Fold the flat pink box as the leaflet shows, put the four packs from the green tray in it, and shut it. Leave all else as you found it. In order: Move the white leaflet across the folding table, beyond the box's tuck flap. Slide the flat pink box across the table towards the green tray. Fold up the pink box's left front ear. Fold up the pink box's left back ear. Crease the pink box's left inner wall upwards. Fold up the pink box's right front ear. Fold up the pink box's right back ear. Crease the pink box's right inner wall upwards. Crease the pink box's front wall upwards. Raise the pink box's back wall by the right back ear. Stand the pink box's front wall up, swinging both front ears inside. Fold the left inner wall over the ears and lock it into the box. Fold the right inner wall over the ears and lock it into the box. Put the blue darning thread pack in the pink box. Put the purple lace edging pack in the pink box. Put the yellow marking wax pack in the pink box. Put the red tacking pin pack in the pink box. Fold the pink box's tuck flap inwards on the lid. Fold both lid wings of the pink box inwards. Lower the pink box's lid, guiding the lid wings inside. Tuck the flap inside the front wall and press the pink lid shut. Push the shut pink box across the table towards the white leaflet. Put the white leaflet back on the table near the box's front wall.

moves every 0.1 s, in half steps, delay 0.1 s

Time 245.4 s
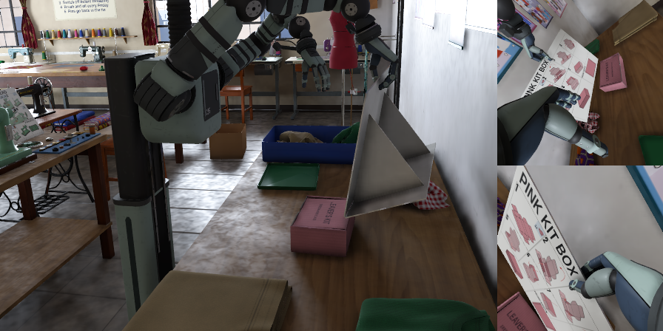C517 R576546567483598503597518484000t514536604i517546604m505544605r490541601e496494548 L543557637502600500458501591080t512511603i518412605m503410606r489410602e505527712

B435500499
Ri502483492m502494497 B432499499
Rt499526486i502481491 B429499500
Rt499525486i502482491 B429500500
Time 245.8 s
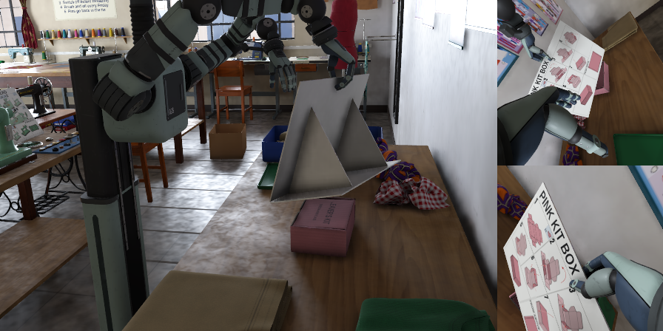C517 R550547572482598503597518484000t514536603i516547604m503543605r491539600e470494554 L517557643502600500459501591080t512511603i518412605m503410606r489410602e480527717

Ri499485493m501493497 B430500500
Ri499488495m500492496 B434500500
Ri500487494m500491495r500495497 B438500500
Rt499526486i501485492 B445500499
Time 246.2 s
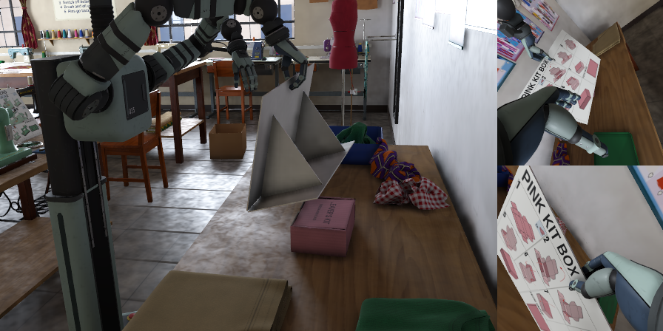C517 R522546579483598503597518484000t513536604i516546604m503544605r490541601e442494561 L489557650502600500459501591080t512511603i518412605m503410606r489410602e452527724

Ri501484492m501493496 B453499499
Ri502482491m502494497r501498499 B462499500
Rt498525486i501483492 B472500500
Ri500485493r500499500 B482500500
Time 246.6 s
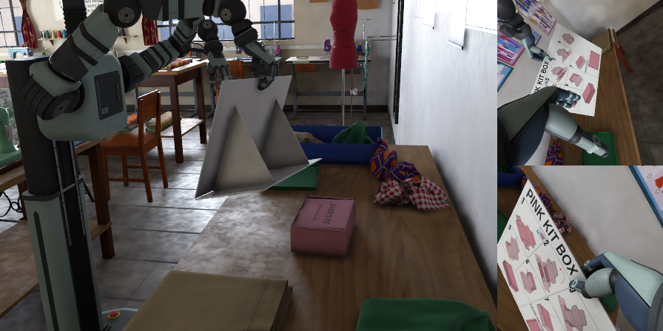C517 R503547583483598503597518484000t513536604i517546604m503543605r490540600e423495566 L471557654502600500459501591080t512511603i518412605m503410606r489410602e432527729

Rm500492496r500498499
Ri501484492r500497498
Ri500485493m501492496r501496498
Rm502494497
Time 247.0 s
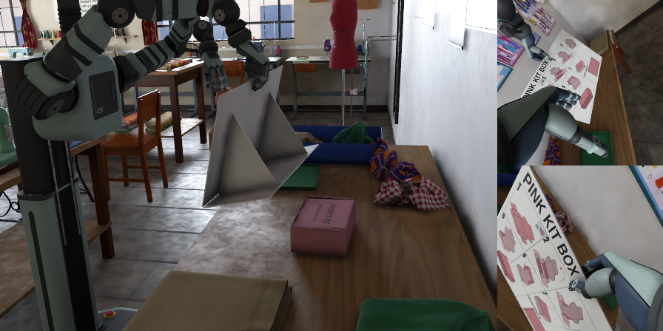C517 R501547584482598503597518484000t513536604i516546604m502543605r490541601e418495567 L469557655502600500459501591080t512511603i518412605m503410606r489410602e427527730

hold
Rm501493496r500498499
hold
hold
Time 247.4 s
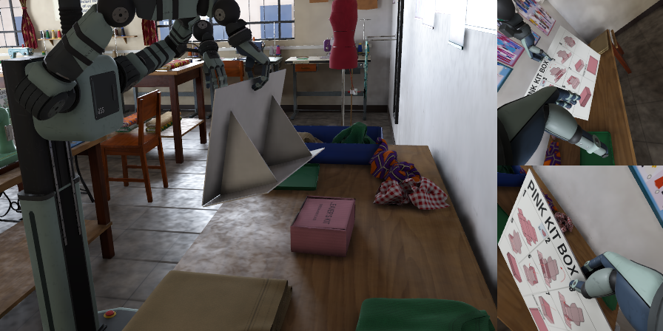C517 R501546584483598503597518484000t513536604i516547604m504544605r490540600e418494566 L468557655502600500459501591080t512511603i518412605m503410606r489410602e427527730

hold
Rt497525487m500491496r501496498
hold
R489508500500496500500
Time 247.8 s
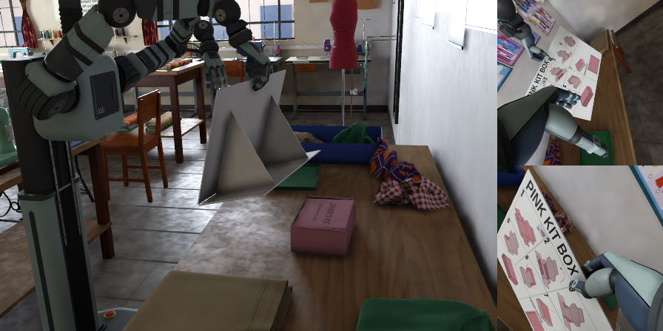C517 R501547584482598503597518484000t513535604i516546604m504543605r490540600e418495566 L469557654502600500459501591080t512511603i518412605m503410606r489410602e427527730

R479528505500492500500
R471546509500488500500i500484492m500493496r500498499
R469552508501486498500
R469552508501486498500i499486493m501494496
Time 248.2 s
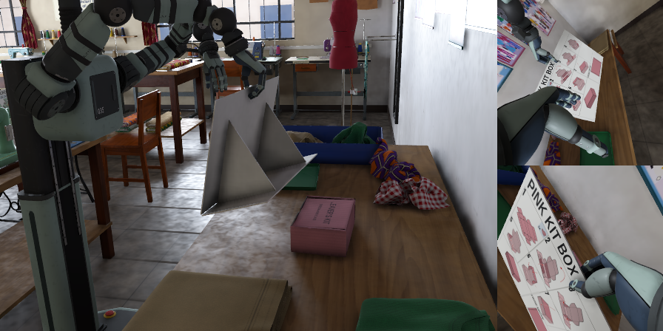C517 R497554585482598501598518490000t513535604i519546604m502543605r490540600e417494562 L468557655502600500459501591080t512511603i518412605m503410606r489410602e427527730

R471550509500486500500t497526486i497491496m501495497r501496498
R471550511500486500500
R471550511500486500500t499525486i500486493m501493496
R476540508500488500500
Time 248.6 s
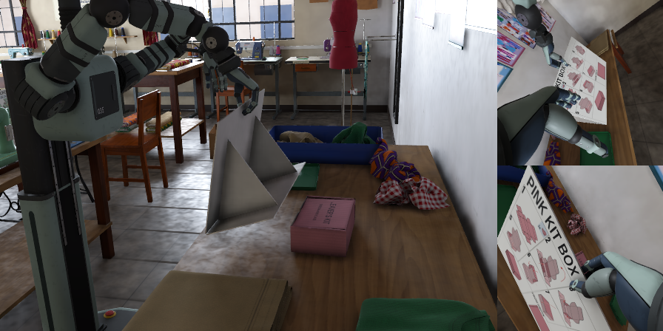C517 R492565587483598500598517500000t512536604i517548605m502544605r491541601e417494555 L468557655502600500459501591080t512511603i518412605m503410606r489410602e427527730

R487518502
R494502500
hold
hold
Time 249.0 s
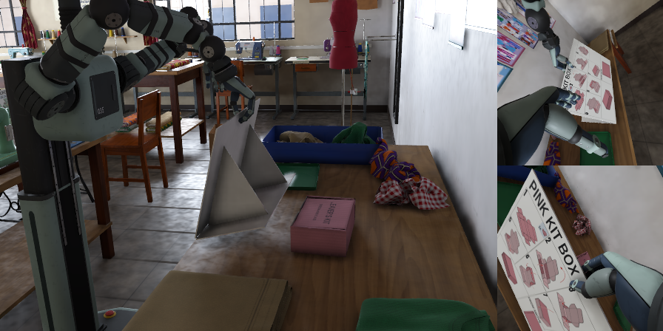C517 R490569588482598499598518504000t512536604i517547604m503544605r491540601e417495553 L468557654502600500459501591080t512511603i518412605m503410606r489410602e427527730

hold
hold
R499494497
hold
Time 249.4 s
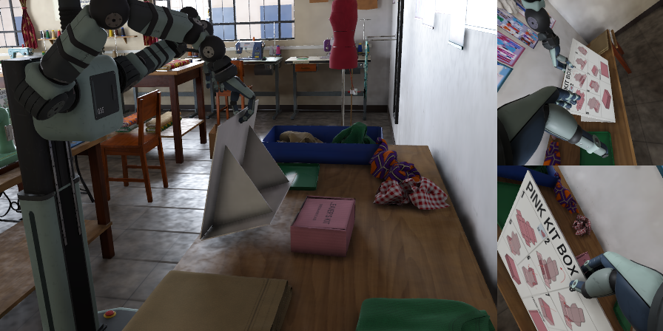C517 R490569588482598499598518504000t512536604i517547604m503544605r491540600e417495553 L468557655502600500459501591080t512511603i518412605m503410606r489410602e427527730

Rt498524487
hold
hold
R492510499
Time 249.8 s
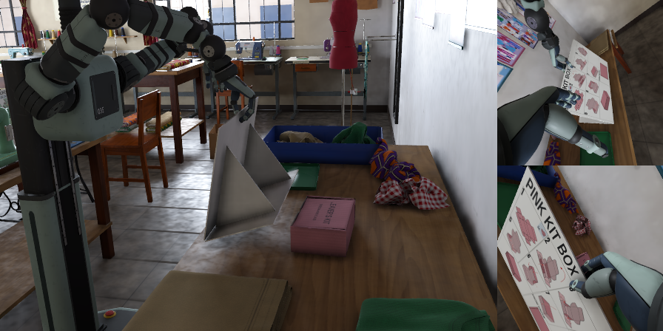C517 R490569588483598499598517504000t512536604i517547604m503544605r491540601e417495553 L468557655502600500459501591080t512511603i518412605m503410606r489410602e427527730

R489522502
R488530504
R492528504
R509522499t498523488m501494497r500495497
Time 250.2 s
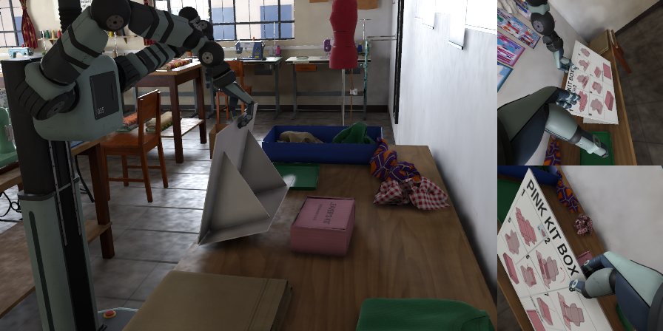C517 R489574589483598499598517504000t512536604i517547604m503544605r491540601e418496552 L468557655502600500459501591080t512511603i518412605m503410606r489410602e427527730

R524514492
R533514491
R536516489
R536518489
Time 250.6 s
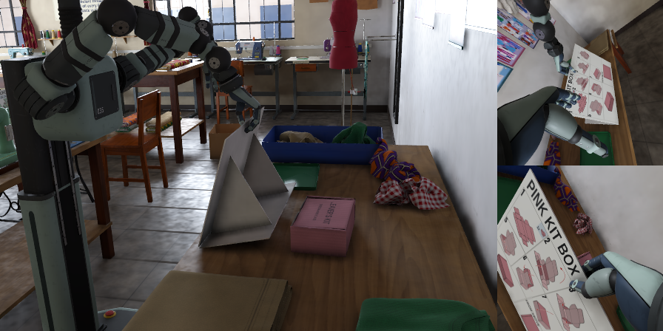C517 R494577588483598499598517504000t512536604i517547604m503544605r490540600e421499554 L468557655502600500459501591080t512511603i518412605m503410606r489410602e427527730

R533520491
R531520490
R529520491
R517516495
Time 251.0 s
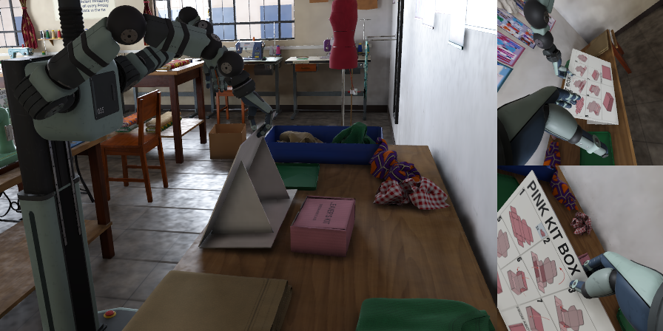C517 R502580586483598499598517504000t512536604i517547604m503544605r490541601e425504557 L468557655502600500459501591080t512511603i518412605m503410606r489410602e427527730

hold
Rr502493496
hold
Rt498517492i500488495m501495498r501495497
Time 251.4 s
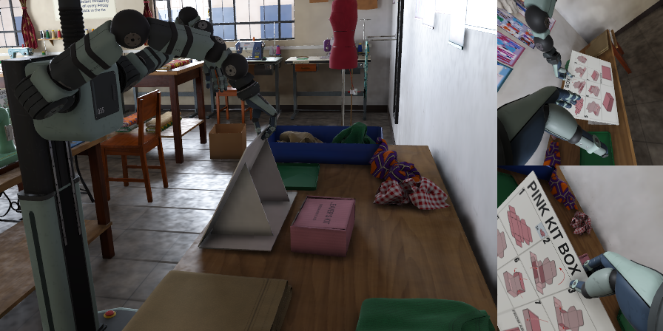C517 R504581586483598499598517504000t512536604i517547604m503544605r490542601e427507558 L468557655502600500459501591080t512511603i518412605m503410606r489410602e427527730

R494502498t499506498i500496499m500498500r500498499
R496498499t500499500i499500500m499500500r499500500
Ri499500500m500501500r499500500
Ri500501499m500501499r499501500
R494498498t499500499m500501499
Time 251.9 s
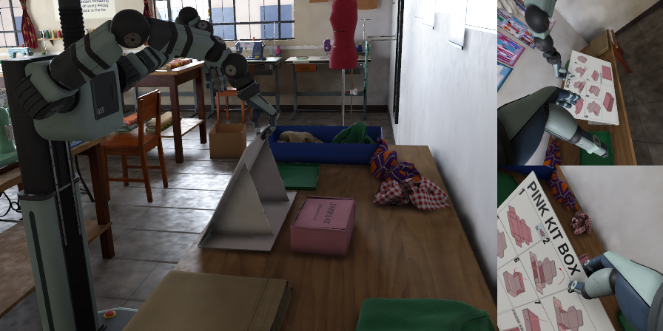C517 R504581586482598499598518504001t513534604i517549605m502545606r490543601e427507558 L468557655502600500459501591080t512511603i518412605m503410606r489410602e427527730

R496494499t499497500i500503500m500503500r500503500
R505480498499502496500t499491500i500507500m500509499r500507500
R513464494500506494500t500488501i500513501m501512500r500509500
R513452494500510489500t500487501i500516500m501512500r500511500
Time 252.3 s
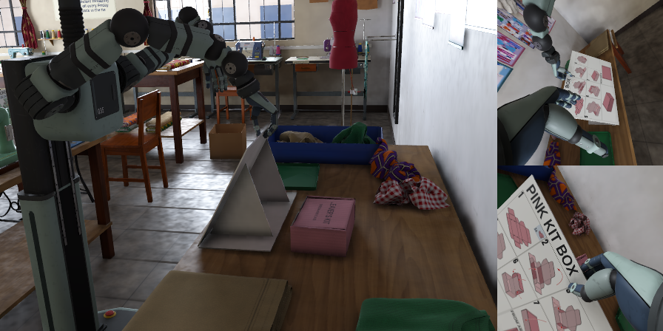C517 R505578586484599499599516503012t512529604i517555605m502552605r489549601e426506558 L468557655502600500459501591080t512511603i518412605m503410606r489410602e427527730

R505446493501510485500t500488501i500514500m501511501r500514500
R482444485500512483500t500488500i500510500m500511500r500516500
R457450472499512485500t500488500i500508500m500511500r500515501e460458456
R429464460500512489500t501488499i500509500m500511499r500512500
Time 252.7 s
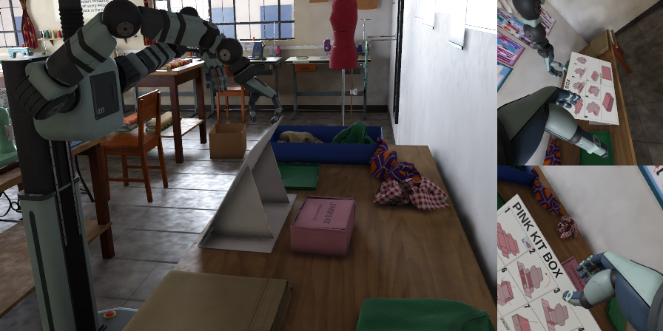C517 R505568584494600500600506495043t512514605i517572605m503567606r489566602e423501557 L468557655502600500459501591080t512511603i518412605m503410606r489410602e427527730

R413478452500510494500t500488500i500510500m500510500r500511500
R405484449501508498500t500488500i500508501m500510500r500510500
R404486449500508500500t500488500i500508500m500511500r500511500
R405486451500508500500t500489499i500506499m500511500r500511500
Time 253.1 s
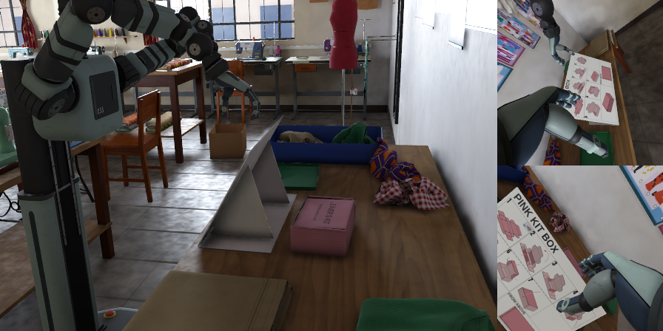C517 R488563574499600500599501488071t512498605i517584606m503580606r489581602e410492544 L468557654502600500459501591080t512511603i518412605m503410606r489410602e427527730

R405486451500508500500m500508500
R405486449500508500500
R404486449500510500500
R404486449500510500500e423498447
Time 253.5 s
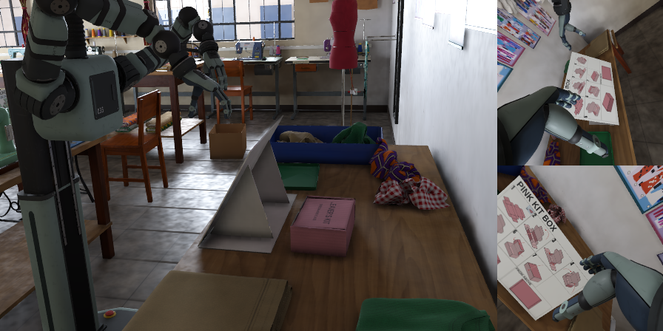C517 R468561564500600500598500482081t512490603i518589604m503589606r489590602e395487532 L468557655502600500459501591080t512511603i518412605m503410606r489410602e427527730

R410488453498508499500e430512445
R442492471e458514462
R479496488500502500500
hold
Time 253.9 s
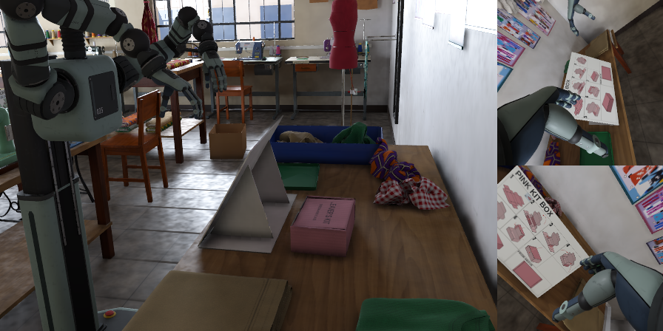C517 R453559556501600500597499477081t512490603i517589604m503589606r489590602e381488522 L468557654502600500459501591080t512511603i518412605m503410606r489410602e427527730

hold
hold
hold
R494498500
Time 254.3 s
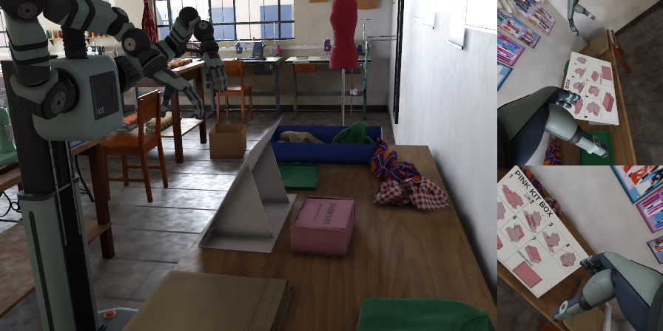C517 R454559556500600500597500477081t512490603i517589604m503589606r489590602e381488522 L468557655502600500459501591080t512511603i518412605m503410606r489410602e427527730

hold
hold
hold
hold
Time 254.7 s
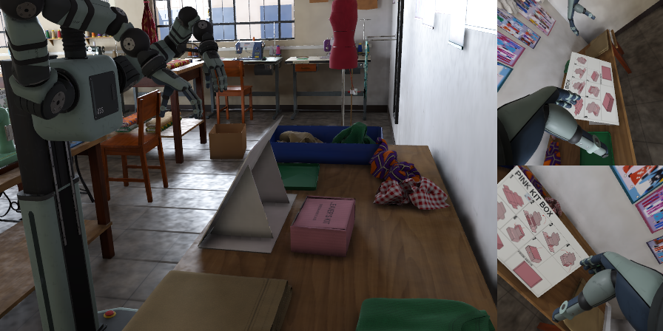C517 R454559556500600500597500477081t512490603i517589604m503589606r489590602e381488522 L468557654502600500459501591080t512511603i518412605m503410606r489410602e427527730

hold
hold
hold
hold
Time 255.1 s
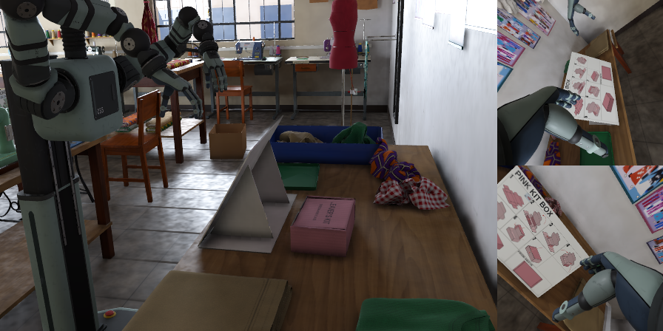C517 R454559556500600500597500477081t512490603i517589604m503589606r489590602e381488522 L468557654502600500459501591080t512511603i518412605m503410606r489410602e427527730

hold
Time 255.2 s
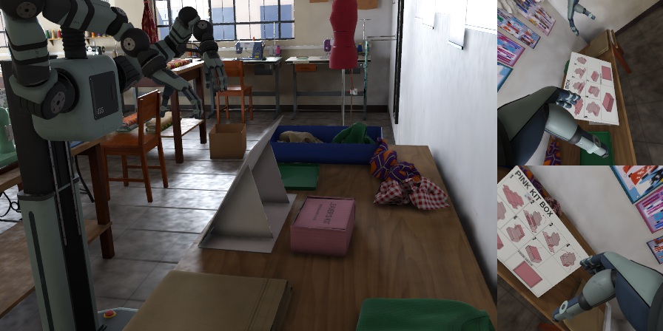C517 R454559556500600500597500477081t512490603i517589604m503589606r489590602e381488522 L468557654502600500459501591080t512511603i518412605m503410606r489410602e427527730

hold
hold
hold
hold
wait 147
done
